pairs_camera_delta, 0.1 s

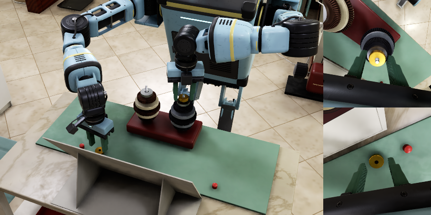R -210 125 1260, -1 76 65, -85 -35 39, 44. L 72 -37 1234, -1 76 65, 100 -4 6, 41. Camera 1819, 0 -76 -65

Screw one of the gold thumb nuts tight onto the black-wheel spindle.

R: position x=+0 y=+0 z=+0 | L: position x=+0 y=+0 z=+0 rotation rx=-0.2 ry=-0.7 rz=-0.7
